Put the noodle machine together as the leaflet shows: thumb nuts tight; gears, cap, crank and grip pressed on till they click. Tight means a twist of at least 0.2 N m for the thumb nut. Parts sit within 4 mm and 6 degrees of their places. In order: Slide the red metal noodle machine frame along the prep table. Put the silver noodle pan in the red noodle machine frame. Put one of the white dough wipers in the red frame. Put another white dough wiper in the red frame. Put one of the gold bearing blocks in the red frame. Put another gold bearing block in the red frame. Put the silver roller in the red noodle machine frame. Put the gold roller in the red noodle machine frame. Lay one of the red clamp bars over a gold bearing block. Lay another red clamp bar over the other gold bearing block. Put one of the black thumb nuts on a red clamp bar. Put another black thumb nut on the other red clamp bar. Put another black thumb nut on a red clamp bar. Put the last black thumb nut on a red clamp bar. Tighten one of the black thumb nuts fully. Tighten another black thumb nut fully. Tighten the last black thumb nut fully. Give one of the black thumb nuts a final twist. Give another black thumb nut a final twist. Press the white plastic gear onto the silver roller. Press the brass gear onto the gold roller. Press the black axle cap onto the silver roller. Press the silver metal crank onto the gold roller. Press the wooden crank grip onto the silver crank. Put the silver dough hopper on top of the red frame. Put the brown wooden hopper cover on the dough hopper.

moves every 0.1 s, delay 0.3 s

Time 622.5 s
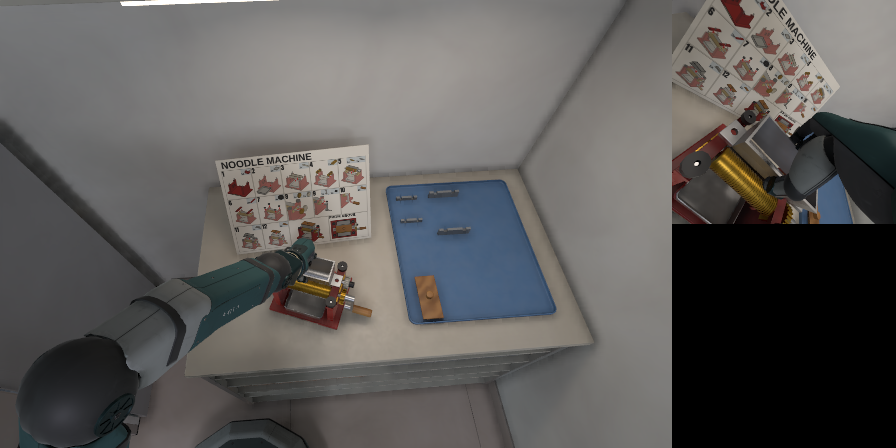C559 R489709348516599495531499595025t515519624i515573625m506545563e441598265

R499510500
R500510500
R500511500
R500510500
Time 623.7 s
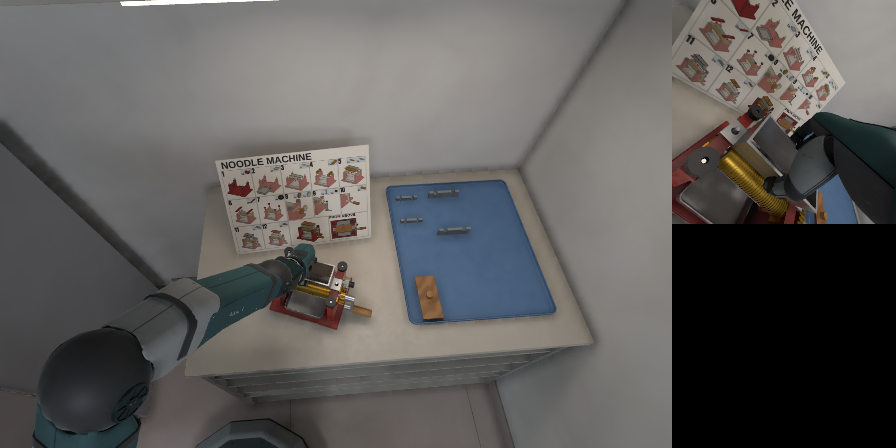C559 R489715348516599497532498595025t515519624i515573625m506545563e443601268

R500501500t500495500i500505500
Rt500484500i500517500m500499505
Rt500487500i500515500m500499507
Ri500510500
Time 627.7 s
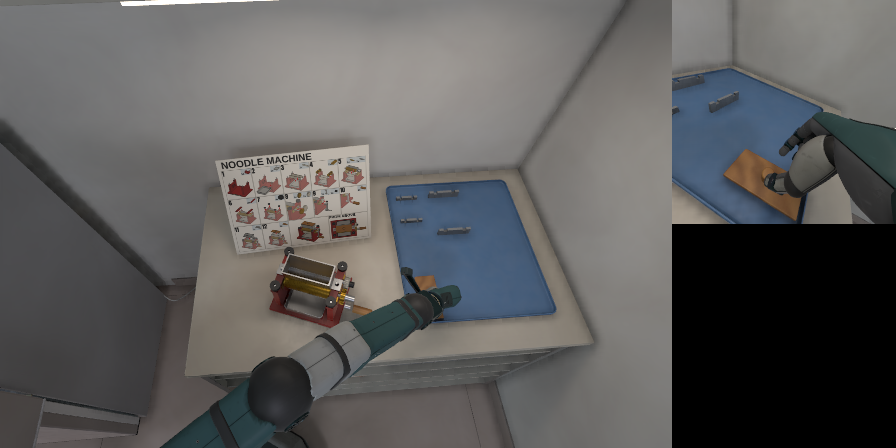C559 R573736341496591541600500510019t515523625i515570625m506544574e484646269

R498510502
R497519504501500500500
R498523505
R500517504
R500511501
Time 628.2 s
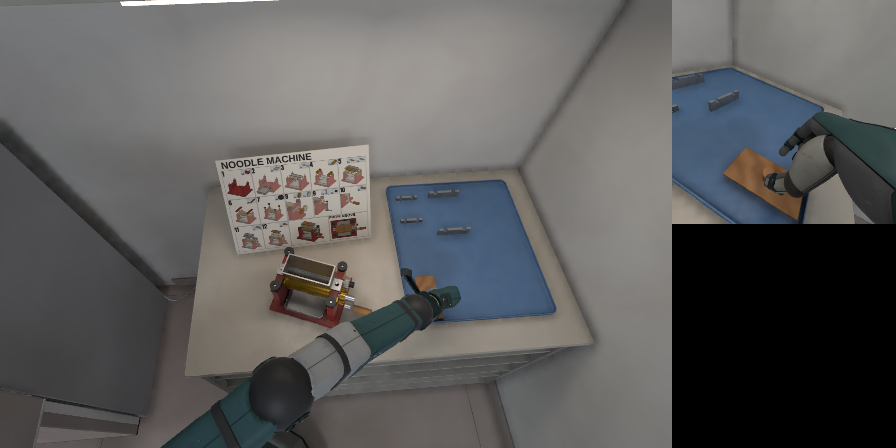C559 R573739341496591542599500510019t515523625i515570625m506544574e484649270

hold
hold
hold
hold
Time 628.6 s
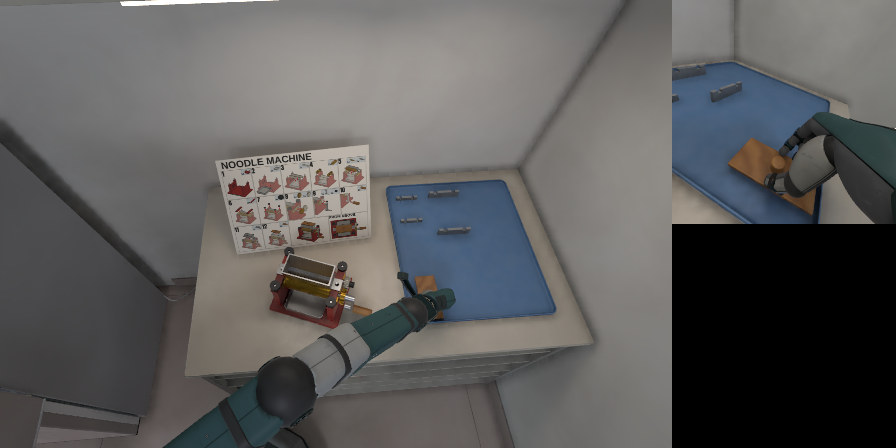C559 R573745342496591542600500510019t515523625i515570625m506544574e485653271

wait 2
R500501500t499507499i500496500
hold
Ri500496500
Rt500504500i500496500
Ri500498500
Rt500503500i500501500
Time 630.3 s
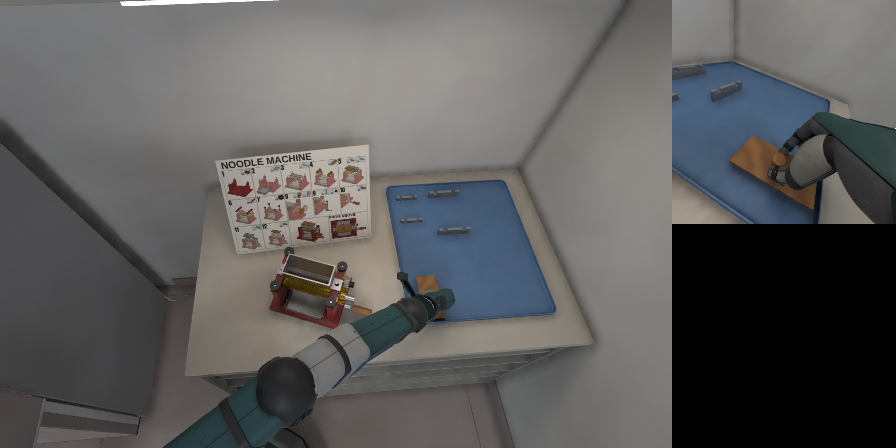C559 R573745342496591542600500510006t516534625i515568625m506544574e485653271

Rt501516494i502483495
Rt500510497i501489498m500500497
Rt500505499i501494499m500500497
Rm500500497
Rt500507498i501492498m500500497
Rt500509497i501490497m500500497
Rt500511496i501488497m500500497
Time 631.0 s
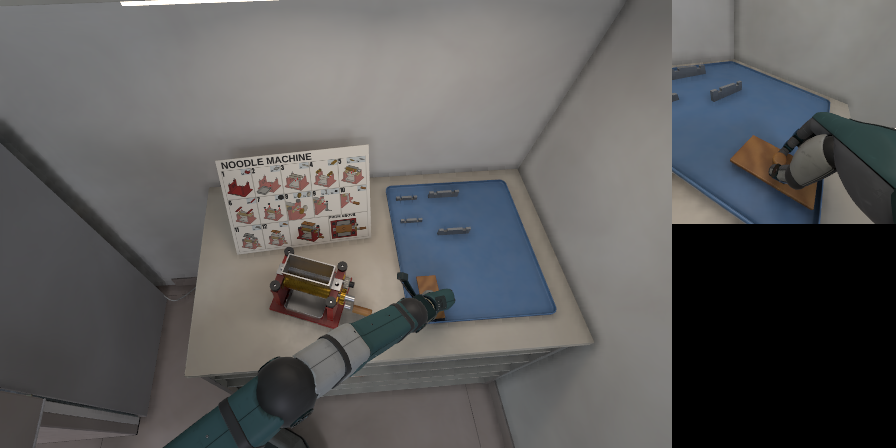C559 R573745342496591542599500510004t516536624i515566625m506544570e485653271

Rt501513495i502487496m500500497
R500499500t501512496i502488497m500500497
R499490499t500506498i501493498m500500497
R498478499t500505498i501494498m500501498
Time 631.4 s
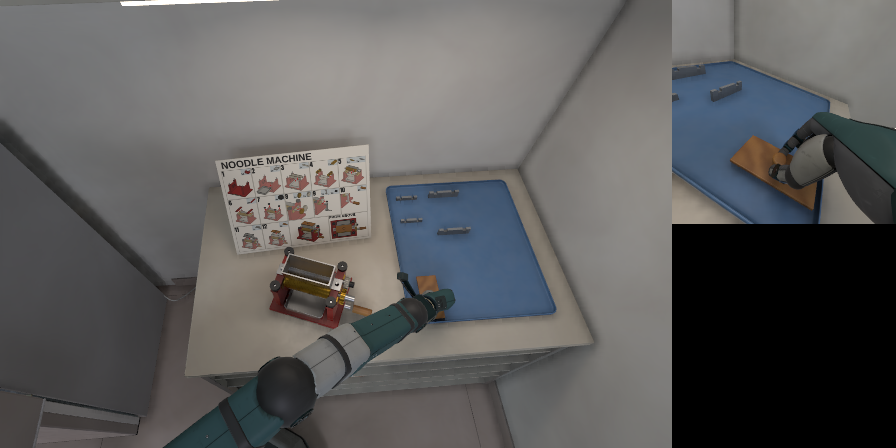C559 R573745342496591542599500510004t516536624i515566625m507544565e485653271

R494466495t500506498i501493498
R488458491t500506498i501494499
R480450485t500507498
R474444480t501509497i501491498
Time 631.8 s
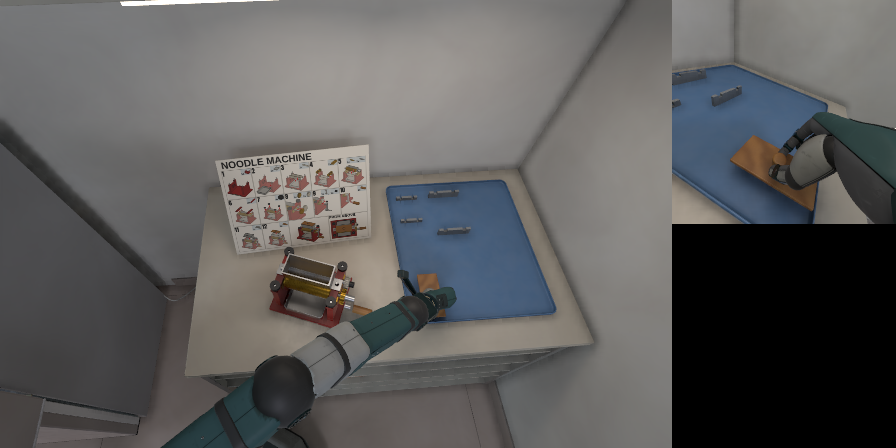C559 R571735341496590542600500510005t516535624i516566625m507545563e483645270

R469441476t501510497i501489497
R466443475t501512496i501488496
R467449477t502514496i502486496
R471455479499500501500t501515495i502485496
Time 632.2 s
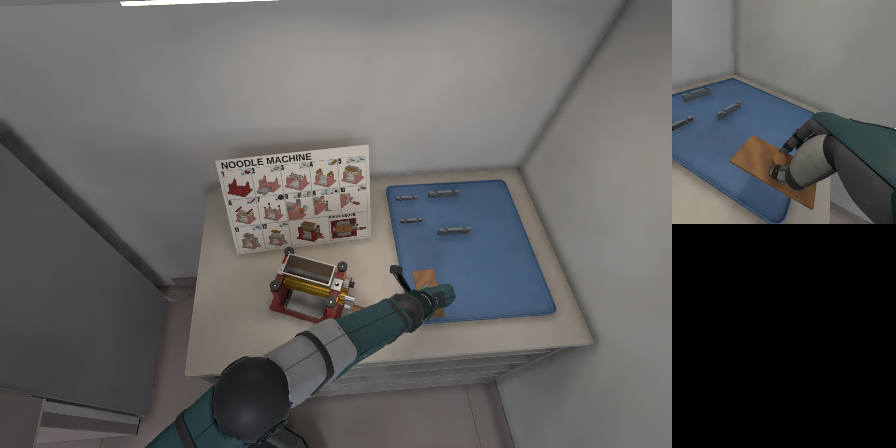C559 R562715333497590543600499510005t516536624i515566625m507545563e474621263

R476464483t502515495
R480472486
R488485493500500501500
R495494498
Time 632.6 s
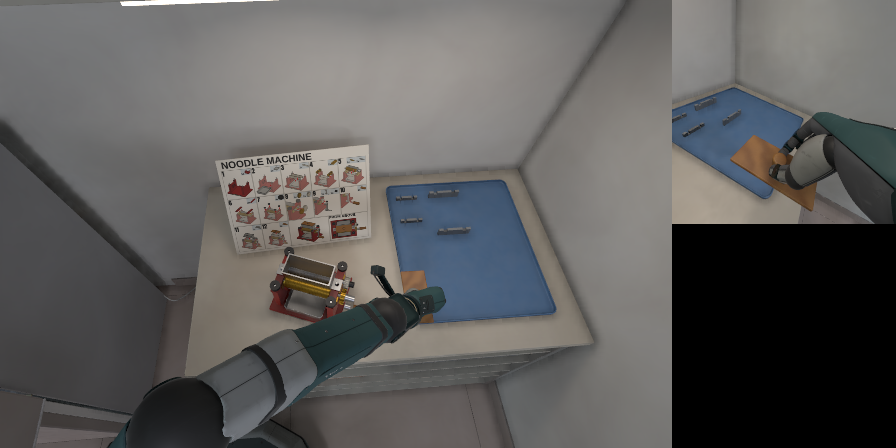C559 R549696323497591542600499509004t516536624i515565625m507545563e462603254

hold
hold
hold
B500500505
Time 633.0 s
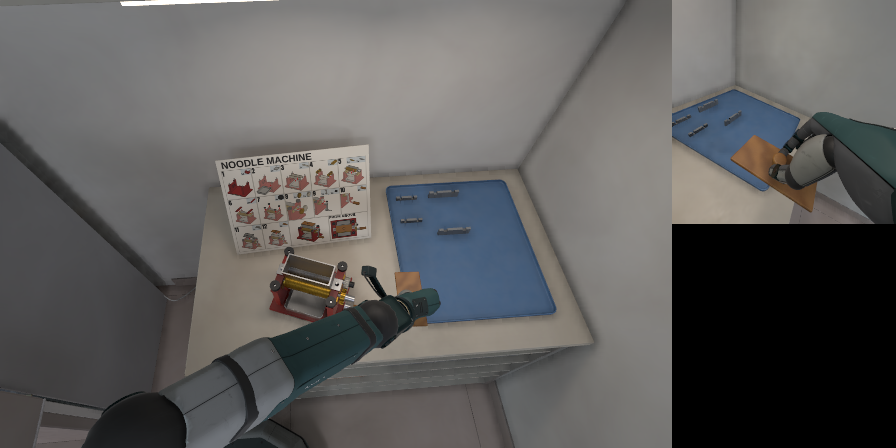C559 R547693322496591542600500509004t516536624i515565625m507545563e459600252

B500500513
B500500523
B500500532
B500500541
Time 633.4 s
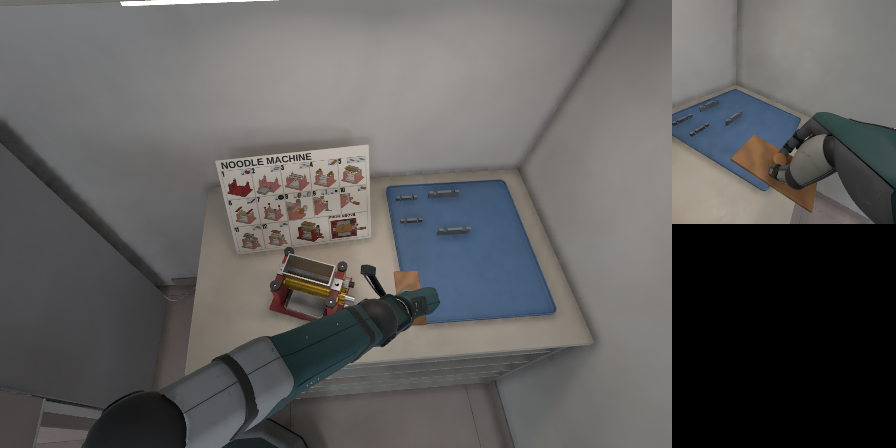C559 R544693325495591542599500511004t516536624i515565625m507545563e458600252

R500500500 B500500550
R499500501 B500500558
B500500564
B500500570
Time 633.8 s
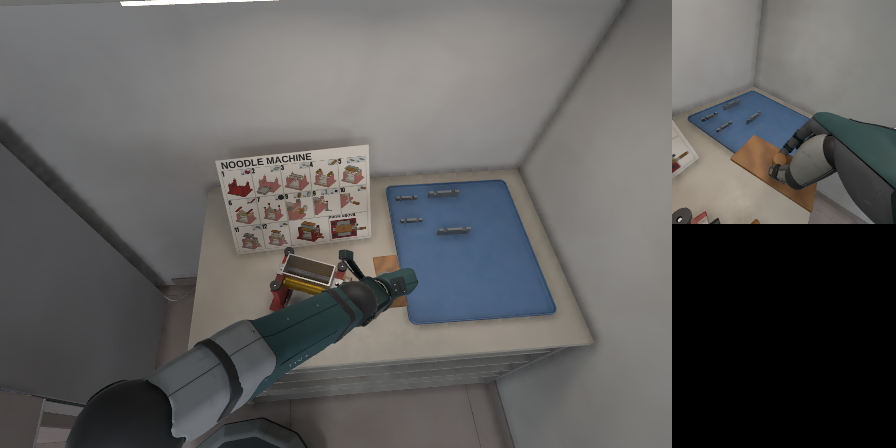C559 R531693337491591541598500522004t516536624i515565625m507545563e453600256

B500500575
B500500580
R499499500 B500500583
B500500584
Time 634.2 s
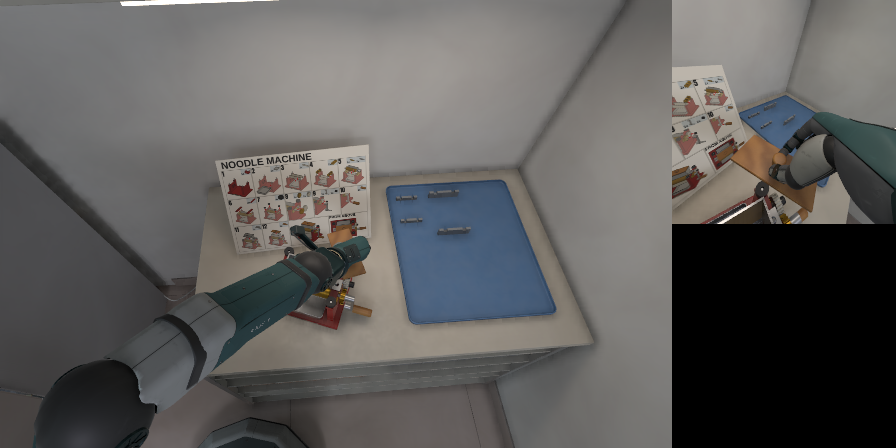C559 R499693358482591538590500543004t516536624i515565625m507545563e443600261

B500500585
R500500500 B500500585
B500500584
B500500581
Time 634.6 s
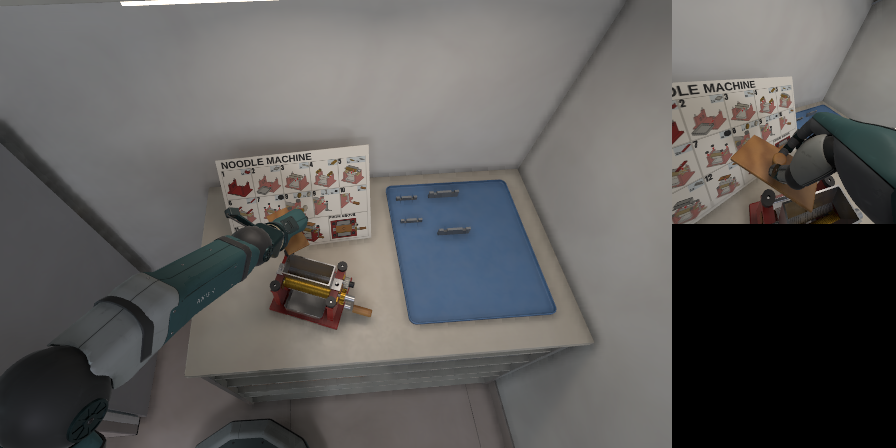C559 R466693371474590534579500562004t516536624i515565625m507545563e430600264

B500500577
B500500572
B500500567
Rt500515495i503485495 B500500560
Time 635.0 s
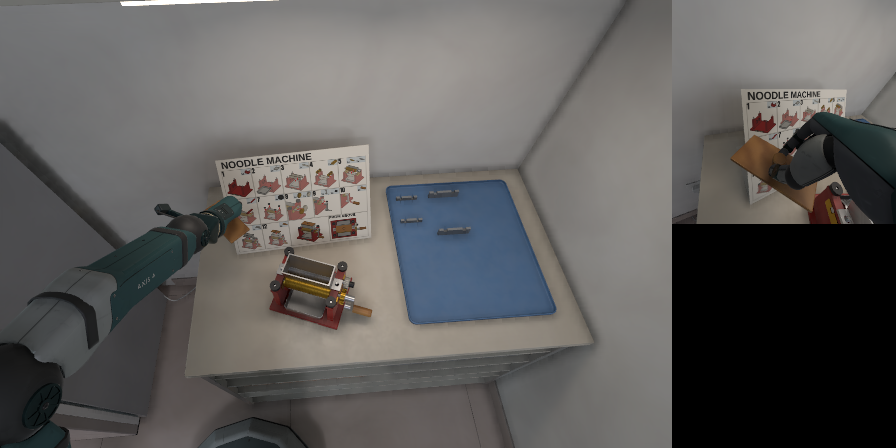C559 R427693376467591527562500578004t516536624i515565625m507545563e417600264

R500500500 B500500553
R501500500 B500500544
B500500536
Rt501513496i501488497 B500500527
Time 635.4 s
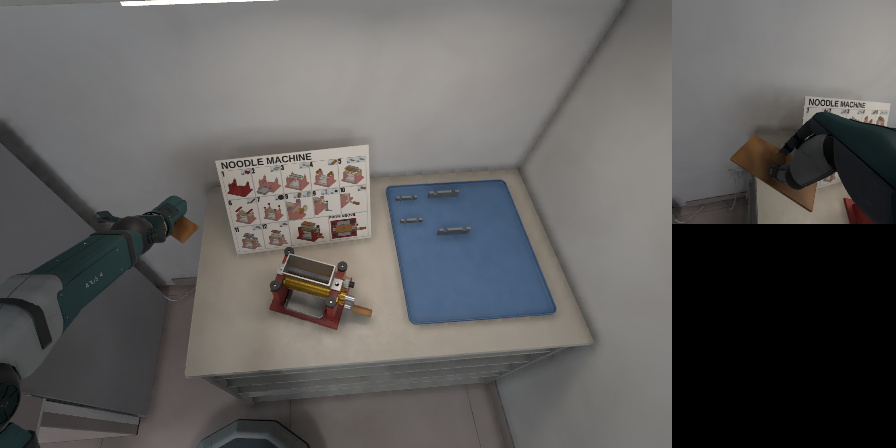C559 R395693374462591520546500589004t515536624i516565625m507545563e408600262

R500499500t501507497i501493498 B500500517
R501499500t501507498i501494499 B500500507
Rt501508498i501492498 B496500502
Rt501510497i501490497 B489500500
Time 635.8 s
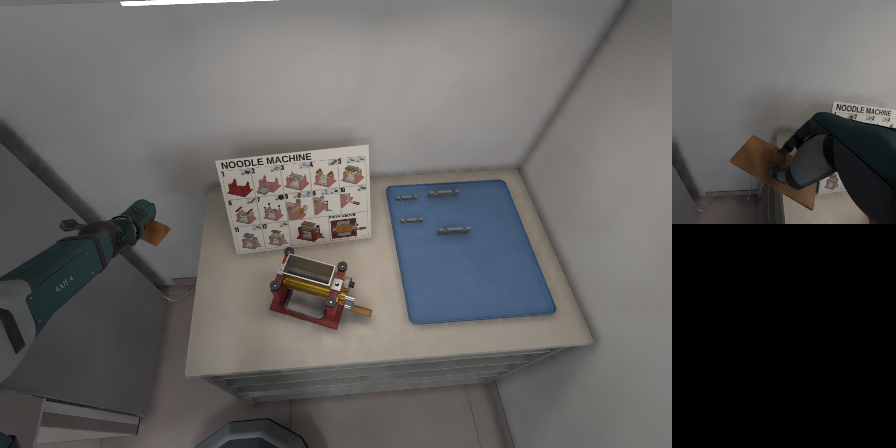C559 R384693371461591517540500592004t515536624i515565625m507545563e404600260

Rt501512496i501488496 B479500499
Rt501514495i502486496 B470500499
Rt501515495i502485496 B462500500
Rt501513496i502488497 B455500500
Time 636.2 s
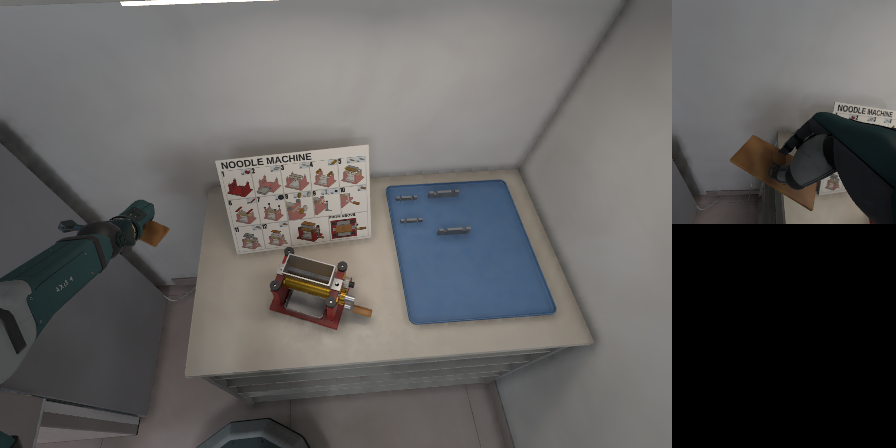C559 R388693372461591517540500592005t515535624i515565625m507545563e408600260

Rt501507498i501493498 B447500500
R501500500t501505498i501494498 B441500500
Rt501507498 B436500500
Rt501509497i501492498 B432500500
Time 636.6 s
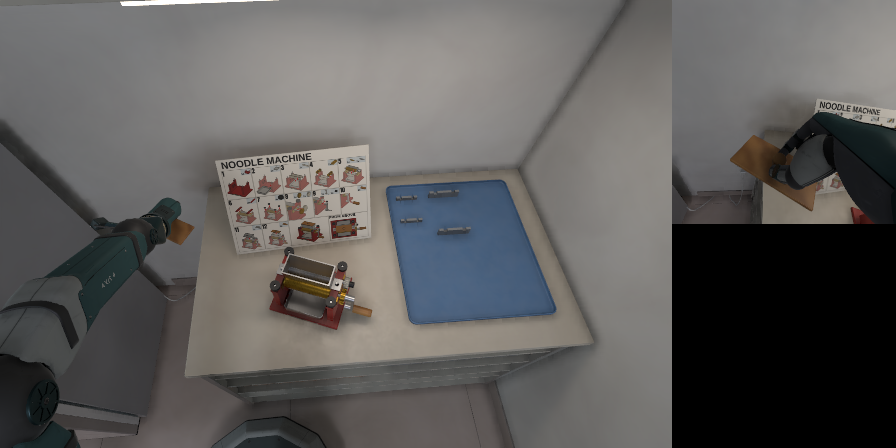C559 R406693373461591517540500592004t515536624i516566625m507545563e426600262

Rt501511497i501490498 B429500500
Rt501509497i501491498 B427500500
Rt501506499i501494499 B426500500
Rt500507498i501492498 B427500500
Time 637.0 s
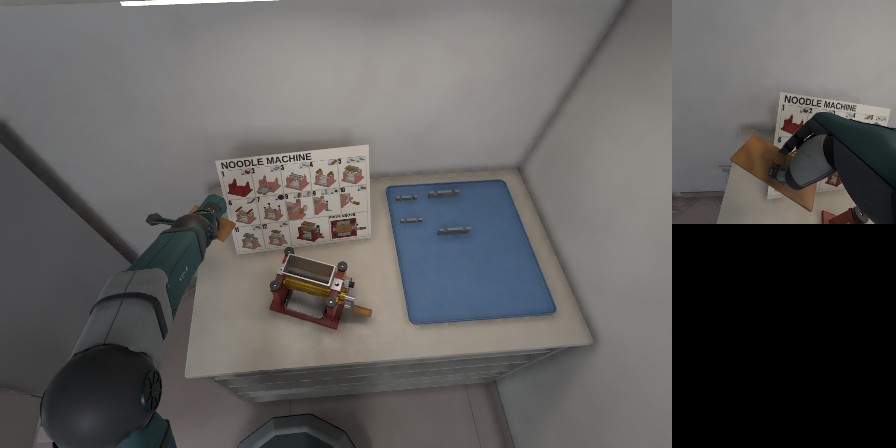C559 R438693375461591517540500592005t516536624i515566625m507545563e454600264

Rt500509497i501490497 B429500500
Rt501511496i502489497 B432500499
Rt501513495i502487496 B436500500
Rt501515495i502486496 B441500500
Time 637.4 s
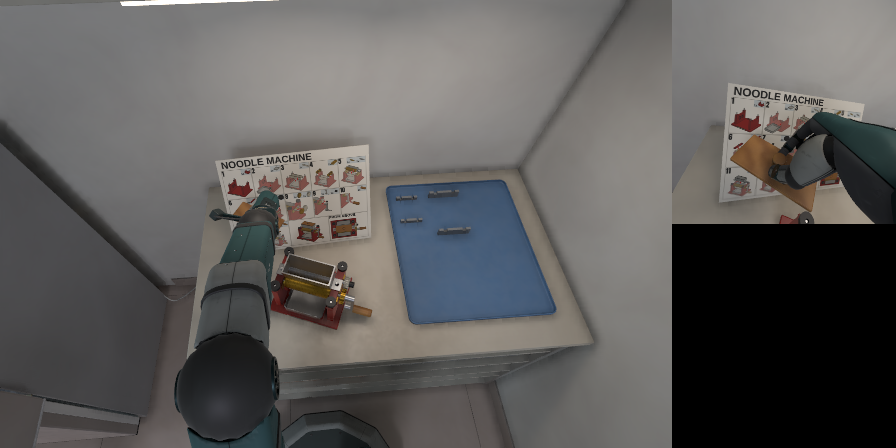C559 R468693377461591517540500592005t515535624i515566625m507545563e484600266

Rt501509497i501491497 B447500500
Rt501505499i501494499 B454500500
B462500500
Rt501507498i501492498 B471500500
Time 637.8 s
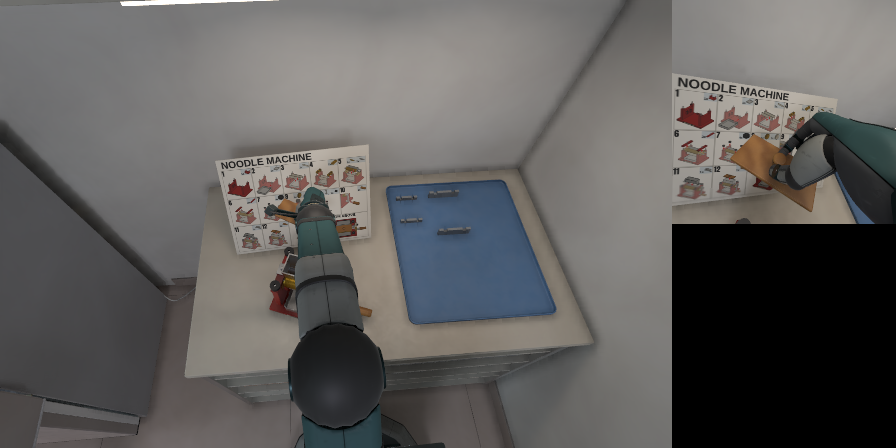C559 R492693379461591517540500592004t516536624i515566625m507545563e509600268

Rt501510497i501491498 B479500500
Rt501512496i501489497 B488500500
Rt501513495i502488496
Rt501515495i502486496
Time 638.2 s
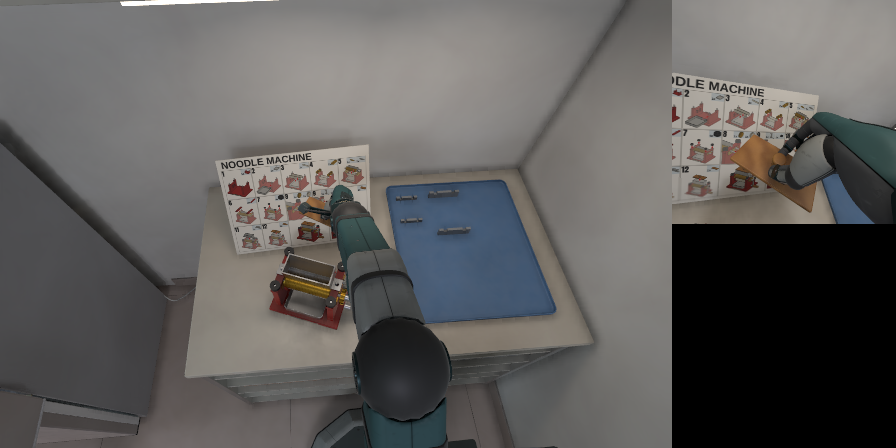C559 R503693380461591517540500592005t516535624i515565625m507545563e522600269

Ri502485496
R501500500500500500500
hold
hold
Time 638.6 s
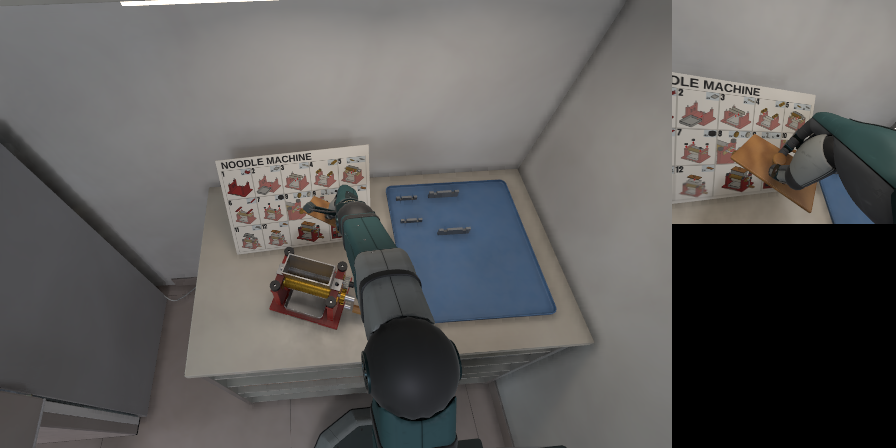C559 R503693380461591517540500592004t516536624i515565625m507545563e523600269

hold
hold
R496499493500499500500
R491497485500498499500
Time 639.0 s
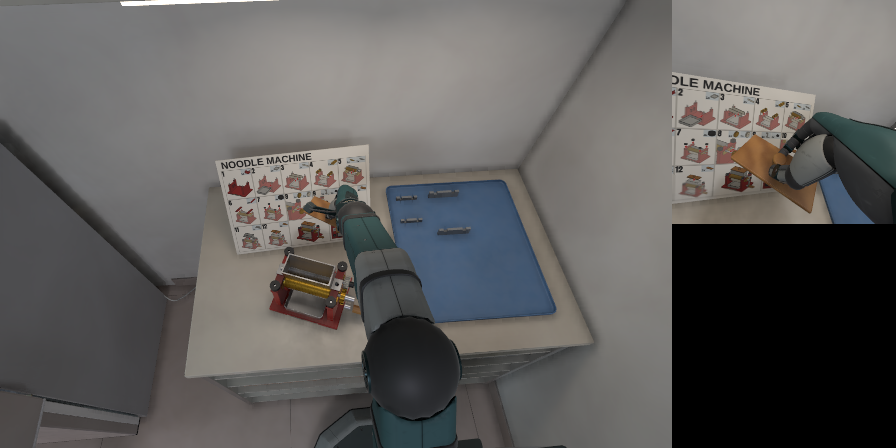C559 R503693380461591517540500592004t516536624i515565625m507545563e523600269

R487496476501496499500
R484496469500495499500t501512496i502488496
R481497462500495499500t500507498i501493498
R479498456500494499500t500506498
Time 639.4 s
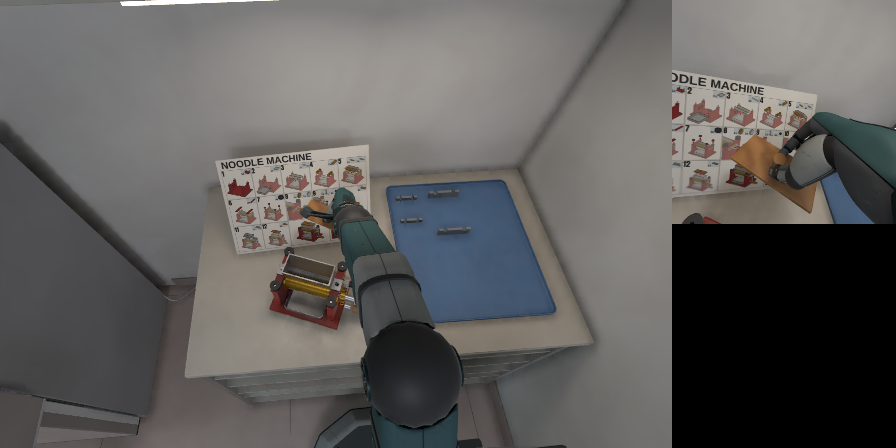C559 R501692375461591516537499593004t516536624i515565625m507545563e523598265

R480502456500494499500t501508498i502492498
R482506459500494499500t501510497i502490497
R486511467500495499500t501512496i502488497
R490515476500496499500t501514495i502487496
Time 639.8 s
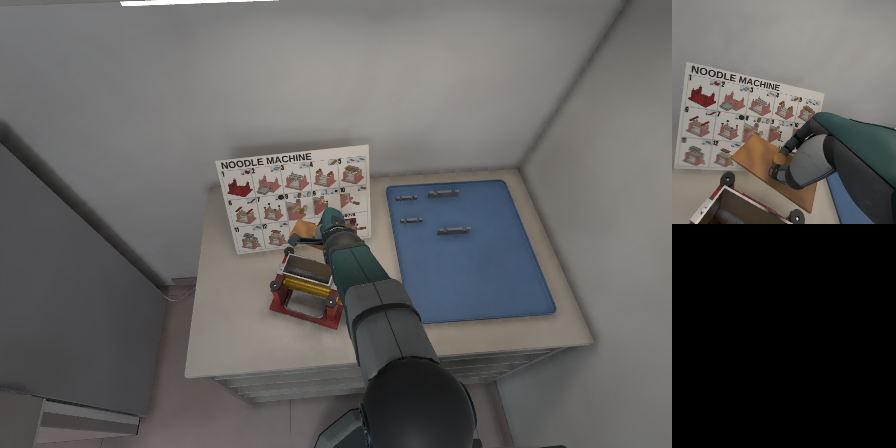C559 R492692355461591513528498596005t516535624i515566625m507545563e522591254

R494517486t501512496i501489497
R496516495t501506498i501494498
R498510499
Ri501494499
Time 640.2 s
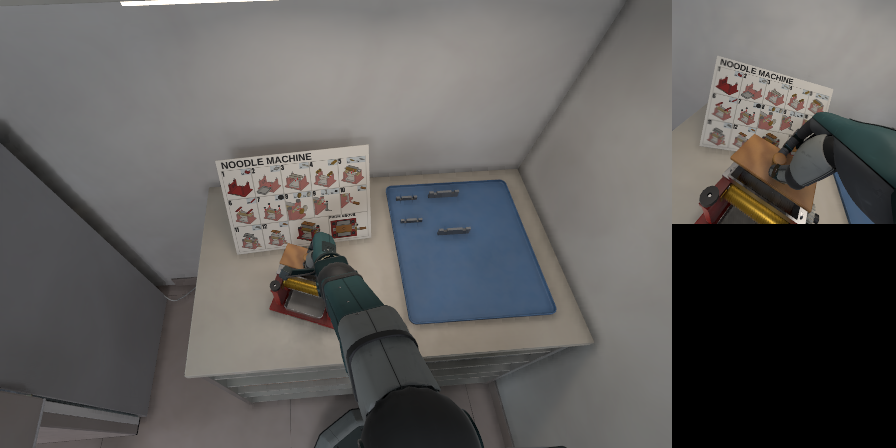C559 R489697347462592512524497597004t516536624i516566625m507545563e521590251

R500500500500500500500t500506498
hold
R500501500
R500505500498499499500
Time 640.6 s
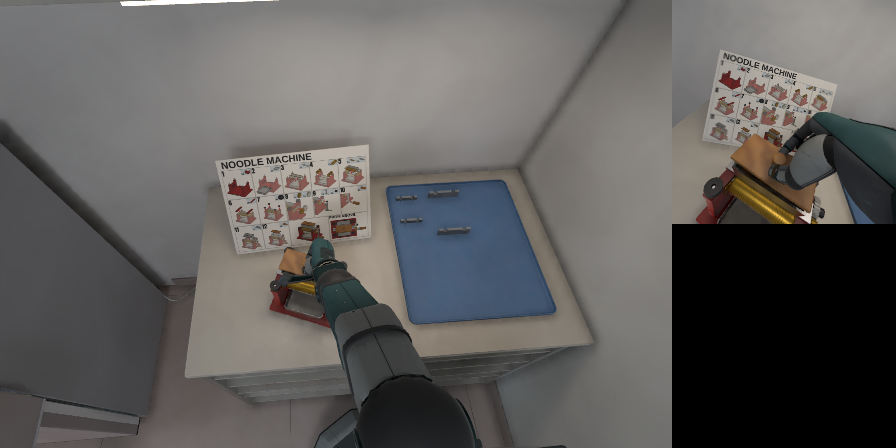C559 R489700347462592512523497597005t516535624i515566625m507545563e520591252

R501510501497498497500
R501513501
R501512500
R500507499
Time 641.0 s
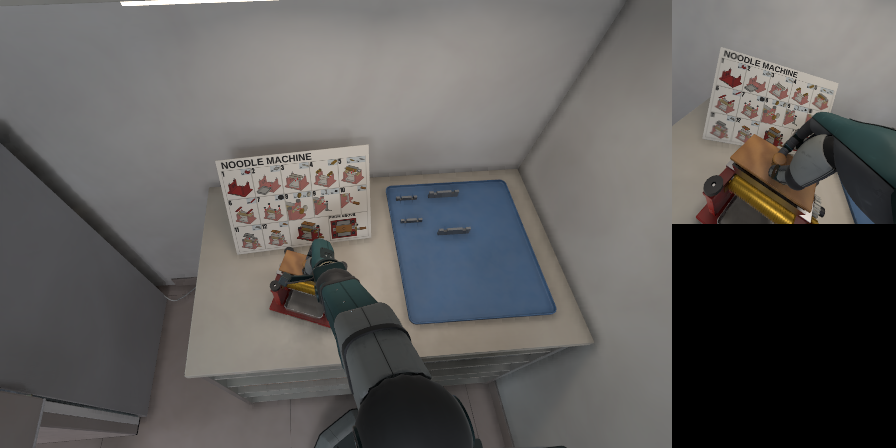C559 R489702347463592509522499598005t516535624i515566625m507545563e520591254

hold
Rt501507498i501492498
Rt501509497i501490497
Rt501508498i501492498
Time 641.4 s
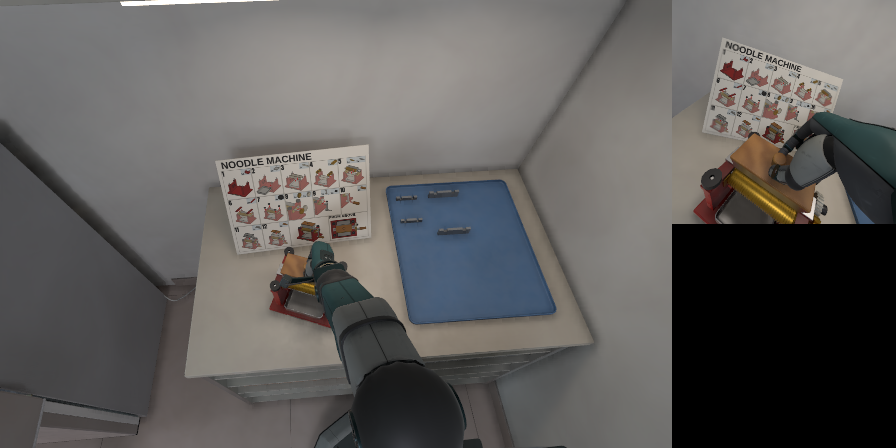C559 R489705347464593509522499598005t516535624i515566625m507545563e519592256

Rt500502499i500498499
Rt500499500i500501500
Rt500496500i500504500
Rt500496500i500504500
hold
R500500500t500497500
R500493500
R499484500500499500500t499497501i500502501
